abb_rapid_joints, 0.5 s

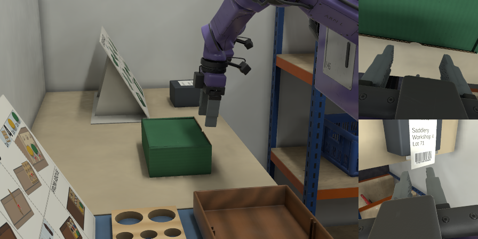R joints 149 -4 -43 130 -5 6 -48, 366 -566 146, 24 -59 -77, 26 -73 63, 27. L joints 122 -3 59 94 -43 -67 107, 426 -93 110, 10 -5 -99, 12 -99 6, 76. Torso joints 735. Base. Camera 546 1137 484, -4 -95 -30, -100 4 0
T_ROB_R: MoveAbsJ [148.8,-3.7,-42.6,130.5,-5.0,6.0,-48.0], vmax, fine, tool0;
T_ROB_R: g_MoveTo 26.5;
T_ROB_L: MoveAbsJ [121.7,-3.5,59.2,93.7,-43.3,-66.6,106.9], vmax, fine, tool0;
T_ROB_L: g_MoveTo 76.3;
Set_torso [735.2];
Set_base [0.0,0.0,0.0];

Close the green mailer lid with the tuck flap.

T_ROB_R: MoveAbsJ [149.8,32.5,-59.5,130.8,-57.9,79.9,-88.5], vmax, fine, tool0;
T_ROB_L: MoveAbsJ [112.1,-6.1,55.5,87.9,-43.6,-67.1,102.7], vmax, fine, tool0;
Set_torso [736.1];
Set_base [0.1,0.0,0.0];
